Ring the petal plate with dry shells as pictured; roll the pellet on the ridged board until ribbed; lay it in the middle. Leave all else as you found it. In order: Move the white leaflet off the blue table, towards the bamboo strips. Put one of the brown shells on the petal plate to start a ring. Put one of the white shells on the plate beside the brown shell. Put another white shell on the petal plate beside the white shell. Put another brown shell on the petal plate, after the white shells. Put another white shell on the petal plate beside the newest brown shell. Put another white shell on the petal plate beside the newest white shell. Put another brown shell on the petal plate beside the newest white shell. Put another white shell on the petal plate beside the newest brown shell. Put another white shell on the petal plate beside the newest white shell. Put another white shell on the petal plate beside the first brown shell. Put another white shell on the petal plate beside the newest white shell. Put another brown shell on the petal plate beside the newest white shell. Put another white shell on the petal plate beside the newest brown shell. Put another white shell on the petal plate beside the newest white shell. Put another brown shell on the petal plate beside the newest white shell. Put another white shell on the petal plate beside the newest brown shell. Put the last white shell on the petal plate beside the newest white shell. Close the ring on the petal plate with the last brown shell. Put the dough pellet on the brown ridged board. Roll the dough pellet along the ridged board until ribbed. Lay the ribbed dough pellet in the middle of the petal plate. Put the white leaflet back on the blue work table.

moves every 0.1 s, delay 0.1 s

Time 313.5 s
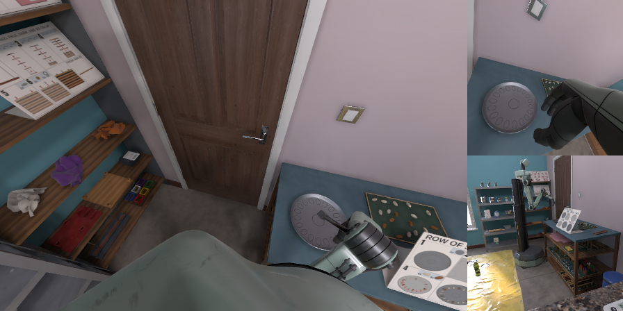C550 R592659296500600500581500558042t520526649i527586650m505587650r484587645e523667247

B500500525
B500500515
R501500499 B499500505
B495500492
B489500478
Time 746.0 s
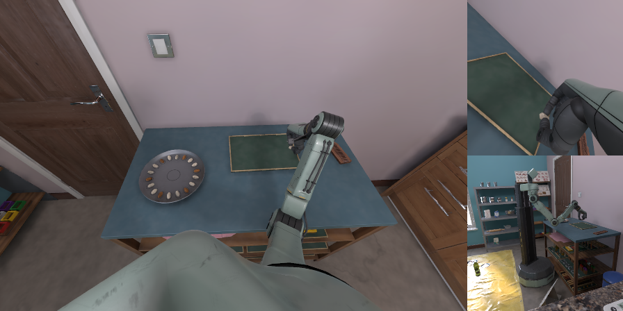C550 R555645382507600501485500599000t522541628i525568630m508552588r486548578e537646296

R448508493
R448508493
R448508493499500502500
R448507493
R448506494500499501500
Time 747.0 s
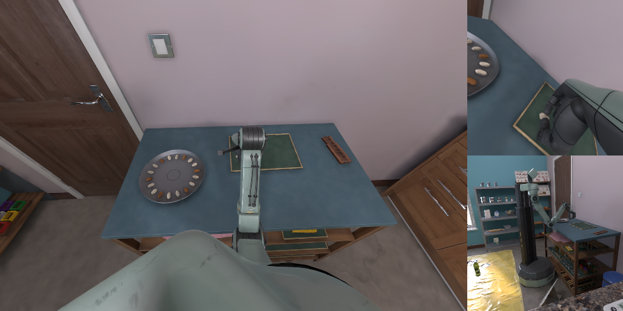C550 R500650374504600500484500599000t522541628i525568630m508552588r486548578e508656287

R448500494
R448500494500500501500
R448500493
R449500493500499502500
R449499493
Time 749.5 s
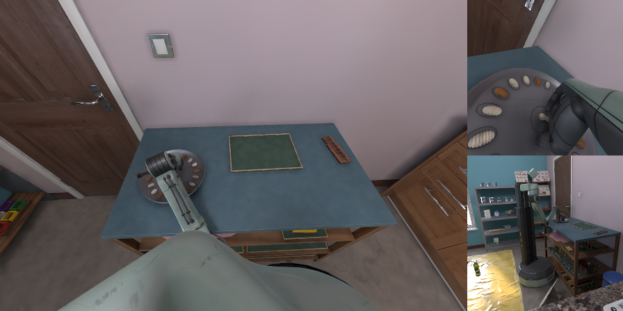C550 R430669365500600500483500599011t522535628i523578630m508552590r486548580e482657276

R500481500
R501474499
R506470495
R512470491t500498500i499502500
R513472490t500494501i499505500
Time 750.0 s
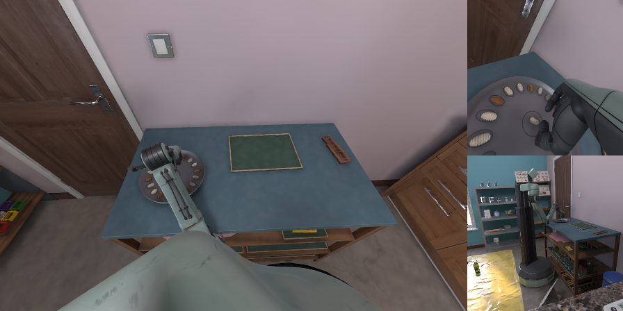C550 R433656363500600500483500599011t522535628i523579630m508552590r486548580e480655280

R512476491t500491501i499507500
R507486495
Rt501497500
R501500500
Rt500500499
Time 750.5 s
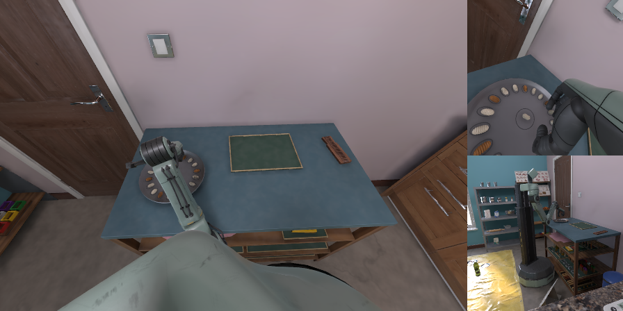C550 R436649360500600500483500599023t523527629i522586630m508552590r486548580e480654282

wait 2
Rt500499502i500502503m500500501
Rt501494510i499510512m499502514r500499506
Rt501480519i501524519m498514538r499503531
Rt501469518i502531515m497548555r498526557
Rt498468509i505524507m498563546r497569558
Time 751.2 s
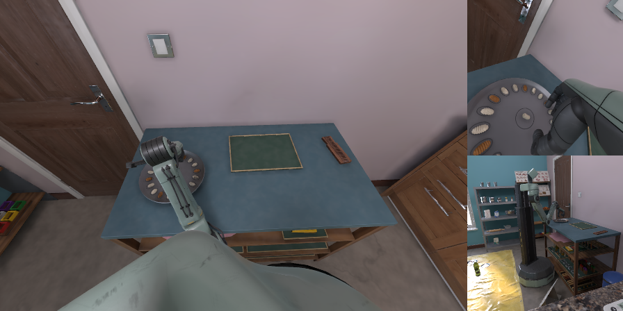C550 R436649360500600500483500599060t523508647i522610649m506565628r486550611e480654282

Rt497479501i505511501m499553522r499569535
Rt497491498i503506499m500528503r499552508
Rt498497499m500515499r500522498
hold
hold
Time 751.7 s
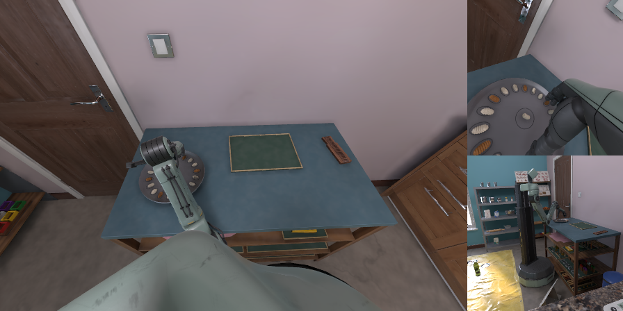C550 R436649360500600500483500599115t520487648i527625649m505624650r484625646e480654282

R509499500501500498500t500504501i500495501m500493500r500496500
R520499500501501496500t500507501i500492501m500489500r500491500
R532499500502501494500t500510501i500490500m500489500r500489500
R541499500503501492500t500511501i500490500m500491500r500489500
R547498499503502491500t500511500i500490500m500491500r500489500
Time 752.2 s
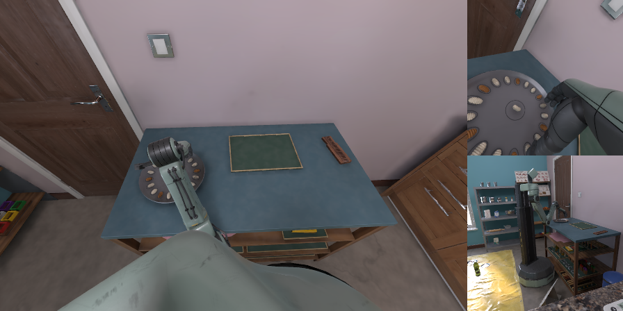C550 R450649361509600503484498599096t520497649i527613650m505613650r484614646e484656281

R549498498502502491500t500511500i500490500m500489500r500489500
R549498497502503491500t500510500i500489500m500489500r500489500
R549498496503504491500t500510500i500490500m500489500r500489500
R549497494502505490500t500510500i500490500m500489500r500489500
R549497492501507490500t500509500i500490500m500489500r500489500
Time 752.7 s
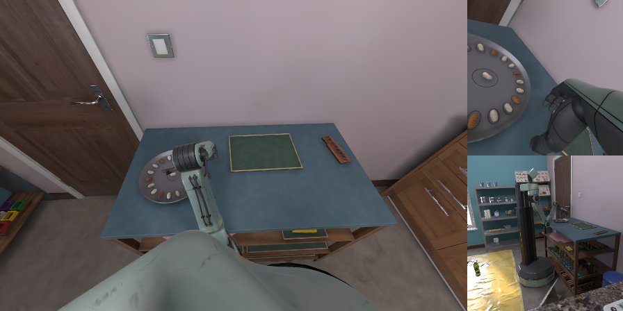C550 R478647359525597507490495599064t520513649i527597650m505596650r484597646e493660277

R548497491501508491500t500509500i500490500m500495500r500495500
R548497490501508491500t500509500i500495500m500495500r500495500
R548496488501509491500t500499500m500499500r500496500
R548496486500510491500t500501499i500497499m500496499
R547497484499510491500t500501500i500498500m500498500r500499500
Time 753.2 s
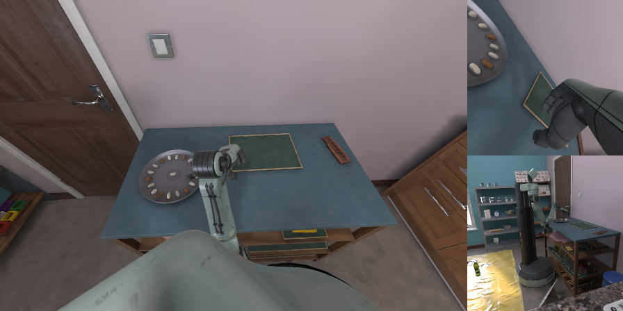C550 R508645352542591503507494600047t520521649i527587650m505588650r484588646e499662272

R546497483499510492500t500501500i500499500m500499500r500499500
R545496482499511492500t500503500i500499500
R545496481498512492500i501500500m500499500
R545497479498512493500i500499500
R544497478498512493500t500503500i500498500
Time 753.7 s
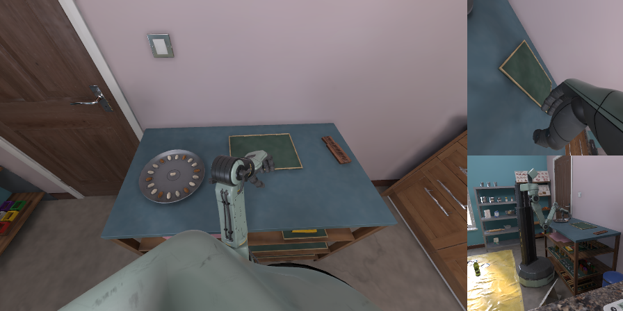C550 R534643340553584490528494596043t520524649i527586650m505587650r484587646e505664268

R543497476497512493500t500501500i500501500
R543497475496512494500t500501500i500501500
R542498474496512494500
R541498472496512494500
R539499470495512495500
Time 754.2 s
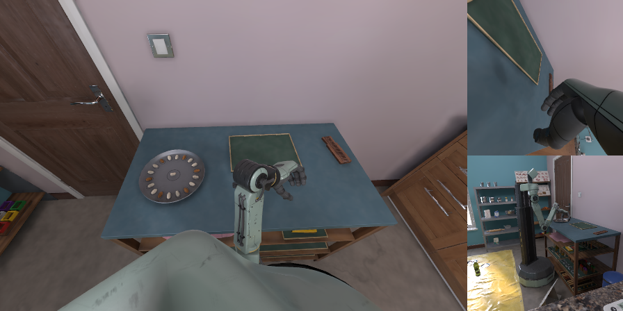C550 R556642326557578474546496589042t520526649i527587650m505586650r484587646e510665264

R538500469494512496500
R537501467494511497500
R536502465493510498500
R534504464492510498500
R531506463491509499500
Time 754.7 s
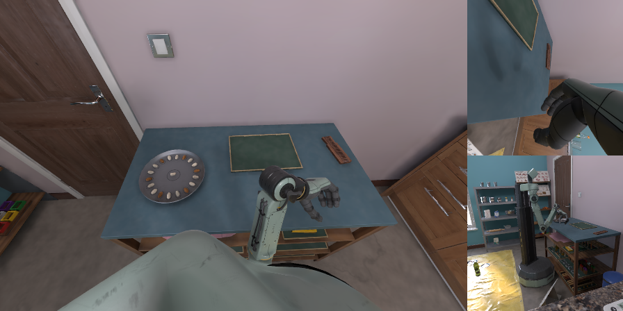C550 R576642306552571453563504577042t520526649i527587650m505586650r484587646e515666260

R529509461490508500500
R527511460490507501500
R524514459489505503500
R521519459489503504500
R518524460489502504500
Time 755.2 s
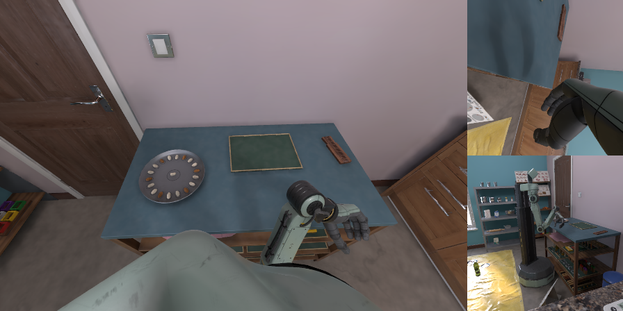C550 R590649283543562435571522567042t520526649i527587650m505586650r484587646e517668250

R516527461488500505500
R515532464489498506500
R514537468490497507500
R513541473491496506500
R514544477493496505500
